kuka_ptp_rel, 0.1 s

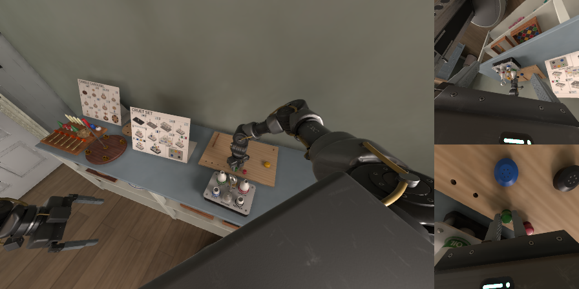R joints 69 37 -117 78 -48 -9 -49, 488 -347 36, 1 0 -100, 1 -100 0, 23. L joints 102 63 -119 126 -43 14 55, 389 249 319, -7 -57 -82, 99 -13 0, 110. Torso joints 893. Base. Camera 119 -35 815, 58 -29 -76, -45 -89 0

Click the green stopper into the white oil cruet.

R: PTP_REL {A1 0.79, A2 -0.09, A3 -1.12, A4 0.51, A5 0.40, A6 0.32, A7 0.71}
R: GRIP(0.0)
L: PTP_REL {A1 -0.09, A2 -0.01, A3 -0.03, A4 -0.04, A5 0.05, A6 -0.04, A7 -0.08}
